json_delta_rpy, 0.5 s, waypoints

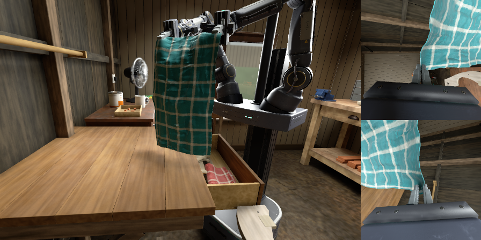R 595 -123 1263, 84 41 -36, 32 16 93, 10. L 503 65 1279, 84 41 -35, -32 -15 -94, 2. Base. Camera 987 471 1156, -62 -73 -28, -77 64 4

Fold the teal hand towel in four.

{"right": {"position": {"x": 3.6, "y": -27.0, "z": 1.7}, "rotation": {"roll": -0.3, "pitch": 0.7, "yaw": 9.8}, "grip": 0.05}, "left": {"position": {"x": -25.8, "y": -43.7, "z": -1.0}, "rotation": {"roll": -0.4, "pitch": 1.0, "yaw": 9.8}, "grip": 0.00}, "base": {"forward": 0.0, "left": -0.1, "turn_left": 0.0}}
